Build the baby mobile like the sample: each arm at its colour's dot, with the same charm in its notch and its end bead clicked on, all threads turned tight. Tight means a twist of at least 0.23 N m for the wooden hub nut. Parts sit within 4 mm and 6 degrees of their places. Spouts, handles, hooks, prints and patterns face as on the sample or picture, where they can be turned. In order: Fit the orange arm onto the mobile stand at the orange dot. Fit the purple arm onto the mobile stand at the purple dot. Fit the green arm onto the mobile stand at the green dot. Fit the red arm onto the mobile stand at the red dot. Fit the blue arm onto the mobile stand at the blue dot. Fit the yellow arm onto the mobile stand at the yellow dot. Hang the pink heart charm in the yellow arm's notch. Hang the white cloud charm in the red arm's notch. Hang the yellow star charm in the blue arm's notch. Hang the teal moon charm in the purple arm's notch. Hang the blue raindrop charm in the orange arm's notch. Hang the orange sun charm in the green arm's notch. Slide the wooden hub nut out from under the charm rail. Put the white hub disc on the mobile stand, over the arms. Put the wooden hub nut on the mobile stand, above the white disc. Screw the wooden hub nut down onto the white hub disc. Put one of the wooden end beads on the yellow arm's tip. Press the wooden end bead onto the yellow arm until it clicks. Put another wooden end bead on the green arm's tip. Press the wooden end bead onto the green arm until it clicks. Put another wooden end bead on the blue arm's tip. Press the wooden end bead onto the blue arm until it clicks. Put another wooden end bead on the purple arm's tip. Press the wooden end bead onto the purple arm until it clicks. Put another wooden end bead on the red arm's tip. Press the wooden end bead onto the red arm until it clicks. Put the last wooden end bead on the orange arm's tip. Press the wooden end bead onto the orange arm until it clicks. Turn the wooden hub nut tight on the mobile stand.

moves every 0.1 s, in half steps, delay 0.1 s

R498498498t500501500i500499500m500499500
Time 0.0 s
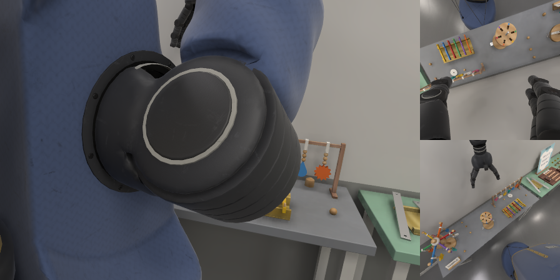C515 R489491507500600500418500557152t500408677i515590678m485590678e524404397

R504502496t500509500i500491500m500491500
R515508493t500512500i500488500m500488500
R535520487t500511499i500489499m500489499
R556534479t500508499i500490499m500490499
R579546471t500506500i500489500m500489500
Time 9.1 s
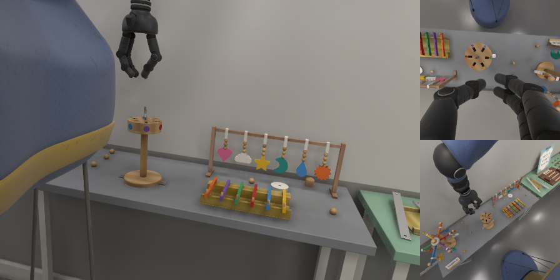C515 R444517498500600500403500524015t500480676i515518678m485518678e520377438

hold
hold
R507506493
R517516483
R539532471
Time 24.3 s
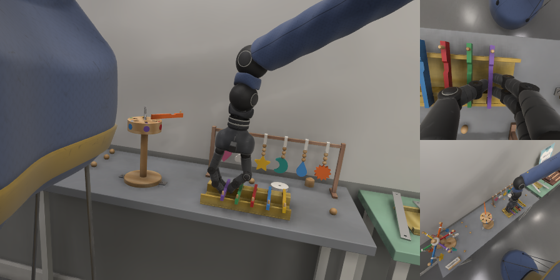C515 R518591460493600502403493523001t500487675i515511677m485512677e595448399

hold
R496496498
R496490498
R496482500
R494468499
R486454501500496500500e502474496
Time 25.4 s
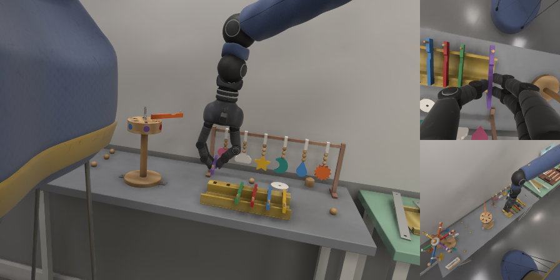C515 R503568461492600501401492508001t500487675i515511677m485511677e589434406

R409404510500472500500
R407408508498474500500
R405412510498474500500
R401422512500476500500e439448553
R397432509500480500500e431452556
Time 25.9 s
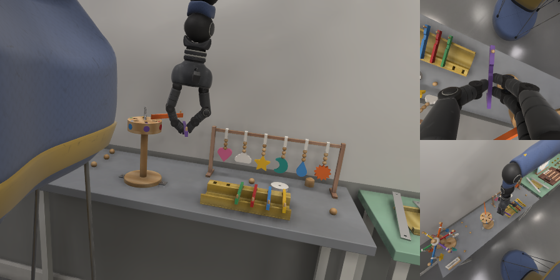C515 R479545464493600499401493484001t500487675i515511677m485511677e574418420

R399450507498482500500e433468556
R407468508498486500500e437480553
R431486506500490502500e455492536
R453496504500492502500
R478506500
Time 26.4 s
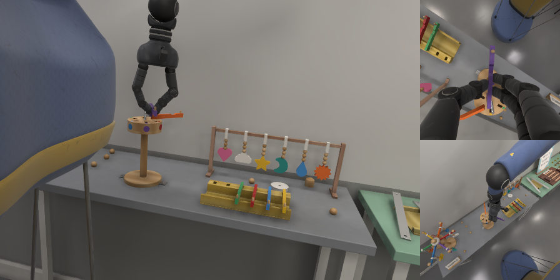C515 R459538466493600498404493473001t500487675i515511677m485511677e559412432

R492508499
R498508498
hold
R496500500
hold
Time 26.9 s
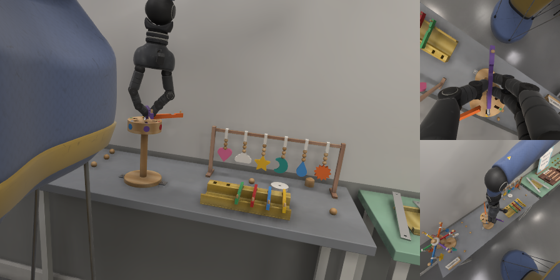C515 R458540466493600497404492472001t500487675i515511677m485511677e558414434

hold
R498498498
hold
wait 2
R498500498
R498502498
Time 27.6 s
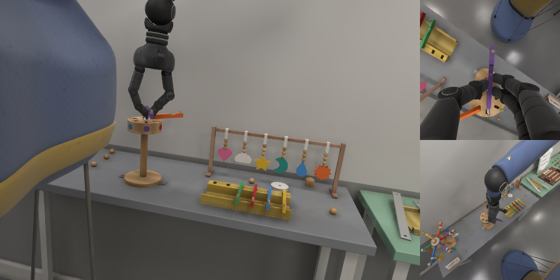C515 R458540466493600497404492472001t500487675i515511677m485511677e558414434

R498506496500500502500
R498510496
R498516498500500502500
R496520498
R496522498
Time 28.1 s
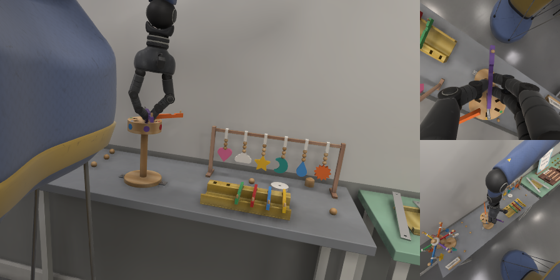C515 R458543466491600497404491472001t500487675i515511677m485511677e559417434

R498522498
R498518498
R498512498
hold
hold
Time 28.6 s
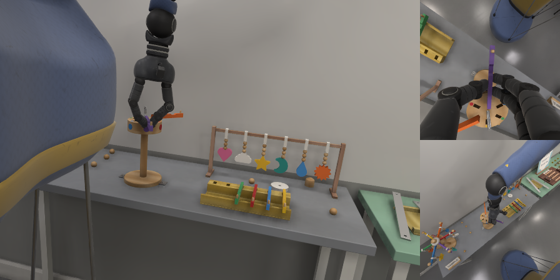C515 R458548466491600497404491472001t500487675i515511677m485511677e559421435

hold
Rt500514494i500488495m500488495
Rt500501500i500499500m500499500
Rt500499500i500501500m500501500
Rt500498500i500502500m500502500
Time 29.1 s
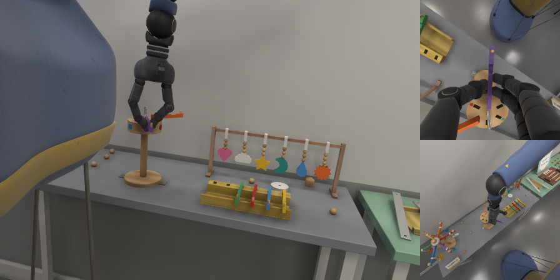C515 R458548466491600497404491472004t500486676i515512678m485513678e559421435

Rt500497499i500503499m500503499
hold
Rm500502500
Rt500499501i500503501m500502501
Rt500498501m500502501
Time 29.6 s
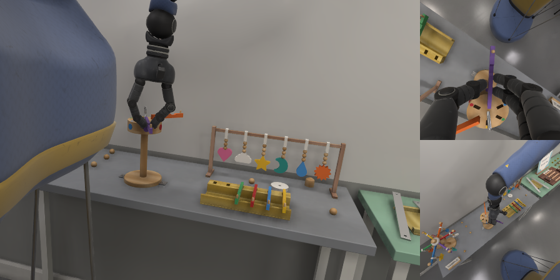C515 R458548466491600497404491472011t500482676i515516678m485516677e559421435

Rt500498501i500503501m500502501
R498494498
R500486498i500501500
R508472497500490500500m500501500e511480485
R522458496500474500500e520468474
R543454494500456502500t500499500e534464459
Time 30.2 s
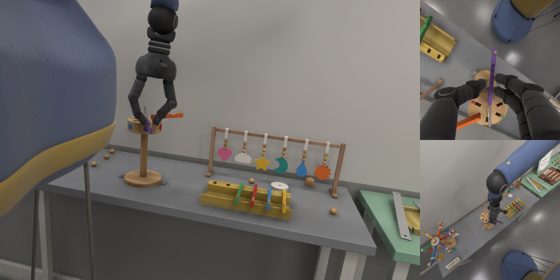C515 R461543466491600497407491464015t500481676i515518678m485518678e561416432

R565456490498436502500e541462449
R577470487498422500500
R577492487498416500500
R575516486498416500500e531496469
R573536486498416500500e520500480
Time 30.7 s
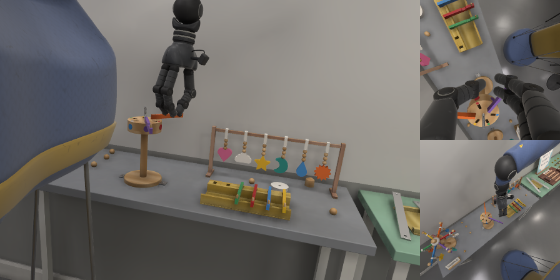C515 R478538463493599491444489418016t500480676i515518678m485518678e569410422

R571548488498416498500
R571558490498414498500
R571562490500414498500e512518495
R573564490500412500500e510516495
R573564488498412498500
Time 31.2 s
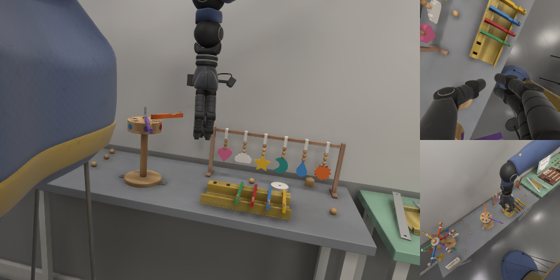C515 R498553460502599487518487402016t500480676i515518678m485518678e573412419

R571564490498412498500
R571564490500412498500e513522493
R571564490500414498500e525538484
R567562490500418498500e551580466
R557556491500428498500e566610452
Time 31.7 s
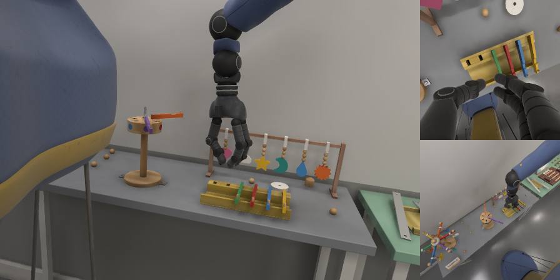C515 R518571458512599491582485445016t500480676i515518678m485518678e577418417

R545548492502448498500e552594458
R527536494502466498500e530556473
R508522499502484498500e513536489
R498514498e509534493
R496504500e509530493
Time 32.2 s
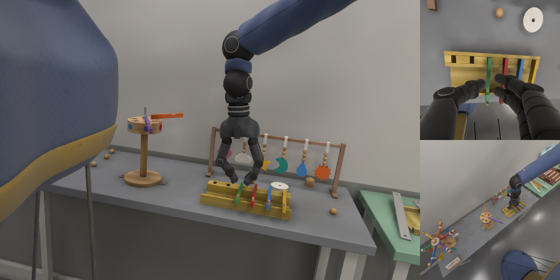C515 R527582457515599496596485476016t500480676i515518678m485519678e588438409

R498504498e509528491
Re507514493
hold
hold
R496498498
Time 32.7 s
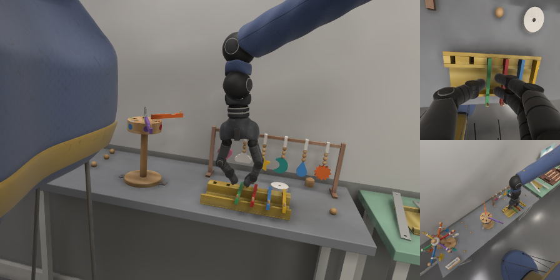C515 R527583457515599496596485476016t500480676i515518678m485519678e589440408

hold
hold
R498500500
R498502500
R496508502
R496516502
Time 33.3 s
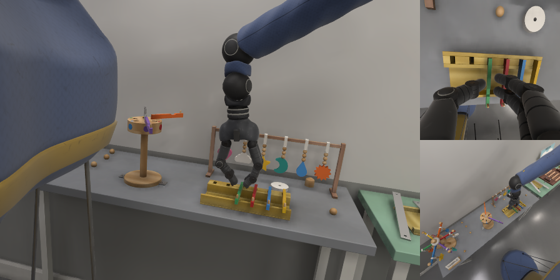C515 R527584457515599496596485476016t500480676i515518678m485519678e589441408

R496522502500498500500
R498522500t500503500i500495500m500496500
R498518498502500504500t500504500m500495500
R500512498503500506500t500504500i500495500m500495500
R502506498503500508500t500504501i500494500m500495500
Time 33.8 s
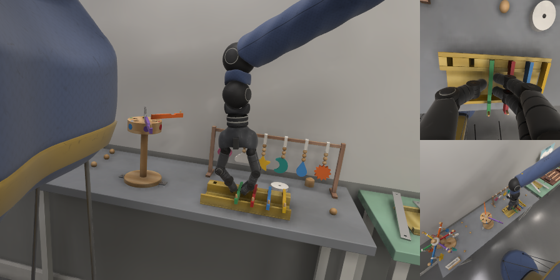C515 R527590458513599497596487477009t500483676i515515678m485515678e589445409

R502500498503500508500t500504501i500494500m500495500
R500498498501500506500t500499500i500499499m500495500
Rt500506497i500494497m500496498
R498498500500500502500t500518491i500486493m500488494
Rt500529485i500478490m500481490
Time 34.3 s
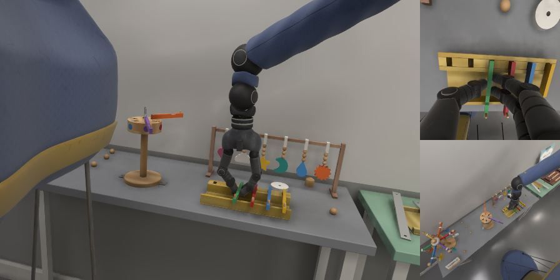C515 R527590458508600498597492477004t500485677i515512678m485511678e592446404

Rt500530483i500476488m500478489
hold
hold
R496490498
R496482498t500528484
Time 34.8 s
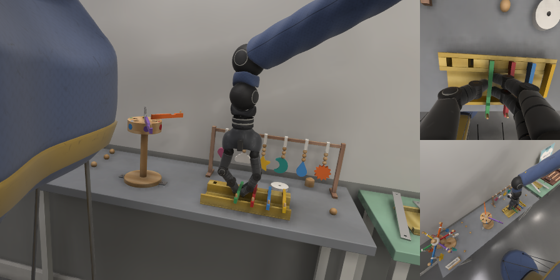C515 R527590458507600498597493477001t500487676i515511678m485510678e593446403

R492468501500502500500
R483454509500508500500
R466440521500518500500
R447430534500526500500e473466536
R430422548500534500500
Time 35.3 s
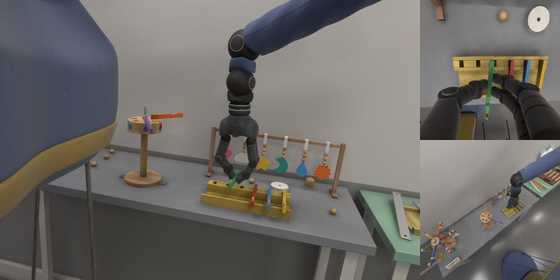C515 R521578462507600498594493465001t500487676i515511678m485510677e590440406

R417420555500542500500
R413418559500546500500
R411420559498548500500e438464567
R411420559498548500500e436464565
R408420560500548500500e422430564
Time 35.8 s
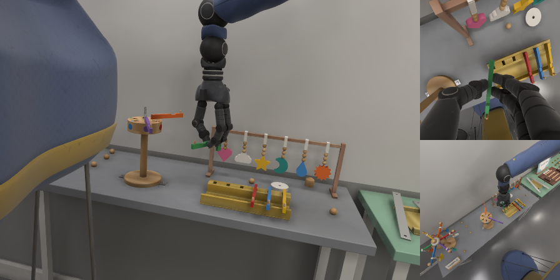C515 R501559475505600495575492434001t500487676i515511678m485510677e578432420

R409420558500546500500e409398558
R411418559500546500500e413416551
R409422554500546500500e428458544
R405432550500544500500e426460542
R398446541500542500500e416456543
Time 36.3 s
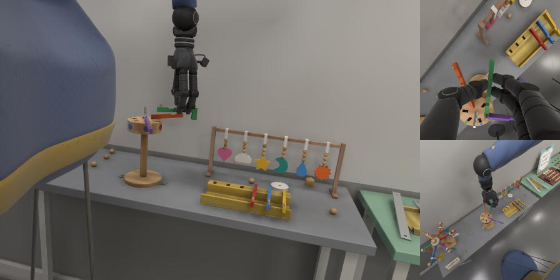C515 R477539491503600493540492409001t500487676i515511678m485510677e556413435

R389460529502542500500e420474543
R381484506502544500500e432508544
R379502486500548500500e442528543
R388514472500550502500e453538538
R402520468500546502500
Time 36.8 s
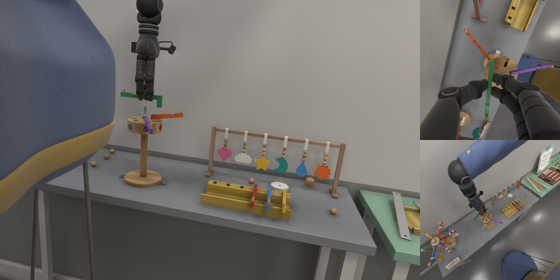C515 R448534494501600492500492400001t500487676i515511678m485510677e536409446

R430520472500536500500
R452520480500524500500
R475514490500512502500
R490512495
R498508498
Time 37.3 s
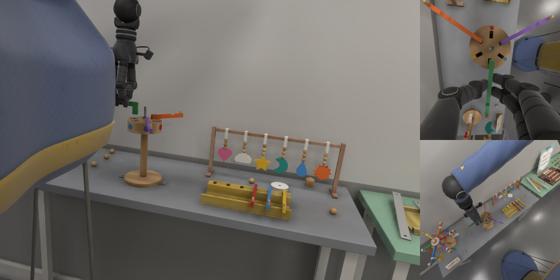C515 R434539489498600492476492403001t500487676i515511678m485510677e528416452

R498504498
hold
hold
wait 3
R498500498502500500500
R498502498
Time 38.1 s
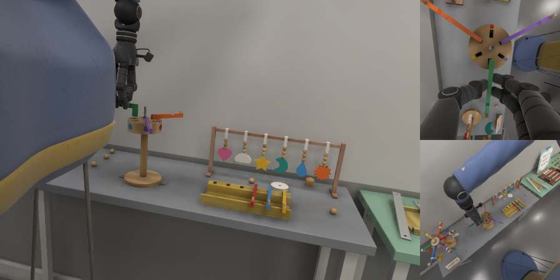C515 R434540489498600492477492403001t500487676i515511678m485510677e528417453

R498506498502498502500
R496510498504496504500
R498514498
R498518498502498502500
R498524498
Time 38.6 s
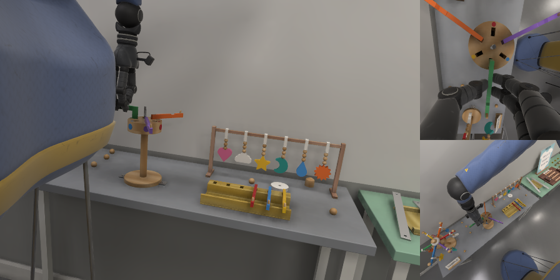C515 R434543489496600495479494403001t500487676i515511677m485510677e531420452

R496524498
R496516498
R496508500
hold
R496500498
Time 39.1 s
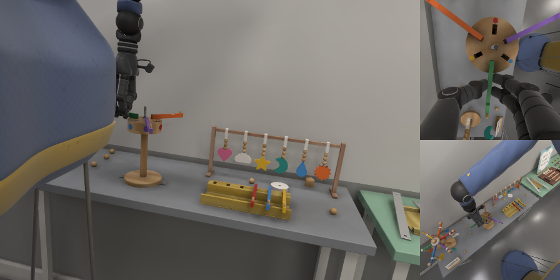C515 R434548489496600494479494402001t500487676i515511677m485510677e531423453

hold
hold
Rt500522489i500482492m500483492
Rt500508497i500494498m500494498
Rt500499500i500501500m500501500
Rt500498500i500502500m500502500
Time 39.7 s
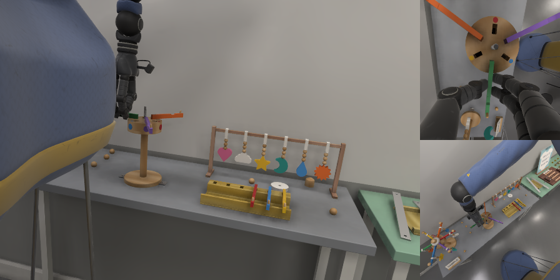C515 R434548489496600495479494402003t500486676i515512678m485511678e531423453

Rt500497500i500503500m500503500
Rt500497500i500504500m500504500
hold
Ri500503500m500504500
Rt500499500i500502500
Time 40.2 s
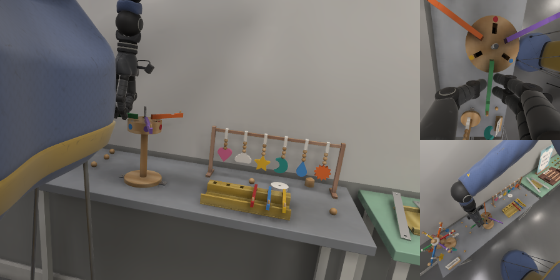C515 R434548489495600495479494402012t500482676i515517678m485516678e531423453

Rt500499500
Rt500499500i500501500m500501500
Rt500499500
R498496498
R498490498
R502480498500502498500
R515464493500508498500e515476487
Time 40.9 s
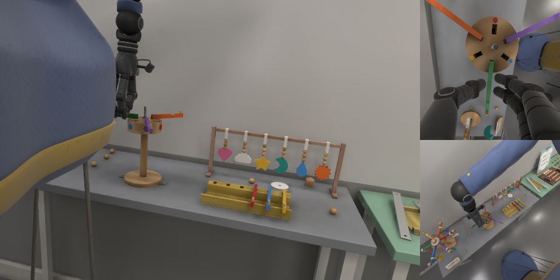C515 R434547489495600495479494402015t500480676i515518678m485518678e531423453

R531448487500514500500e534468475
R556434477502524500500
R577430468500534498500
R593440466500542498500
R601458465500546498500e592478430
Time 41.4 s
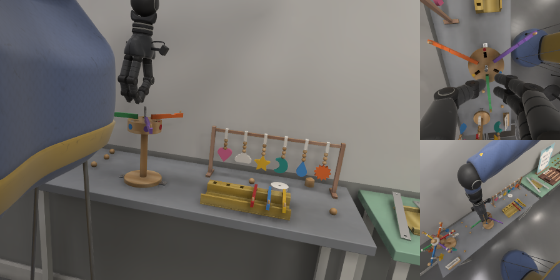C515 R451531483495600497455495411015t500480676i515518678m485518678e549414441

R607486465500546498500e583464425
R607512465500546498500e576484430
R605538465498548498500e582520437
R605558465498548498500e581546441
R603568465500546496500e575552442
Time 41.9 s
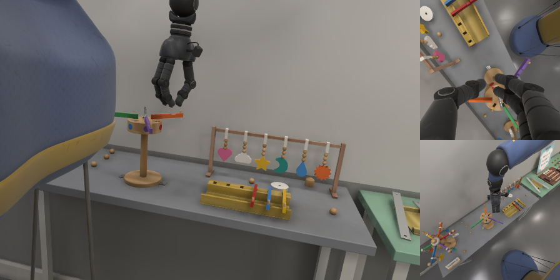C515 R477535475495600499424496435015t500480676i515518678m485518678e566411425

R601572465500546496500e573558440
R597572464500546496500e570556438
R598572462500546496500e568558434
R598570462500546496500e562554431
R600570462500546498500e559552427
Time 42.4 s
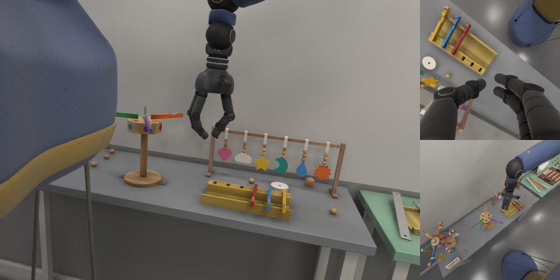C515 R507556465498600500403498476015t500480676i515518678m485518678e589428405

R599572464500546498500e555552426
R597570464500546496500e550558428
R589566468498542496500e544560434
R579560471498538498500
R558550479500528498500
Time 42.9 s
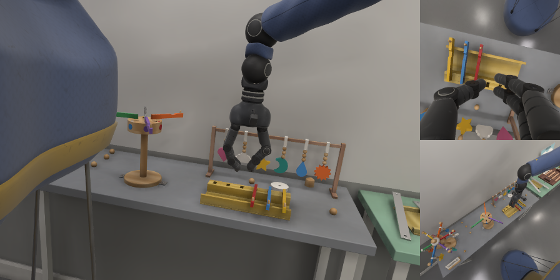C515 R530573457500600500401500512015t500480676i515518678m485518678e599439391

R537538485500518498500
R517524493
R504516498
R498508498
R496504498
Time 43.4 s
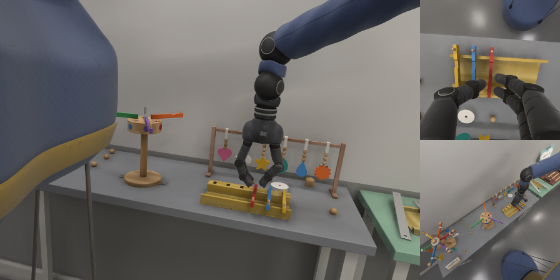C515 R538582454500600499403500524015t500480676i515518678m485518678e602446385

hold
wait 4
R498500500
R498504500
R496510500
R496516500
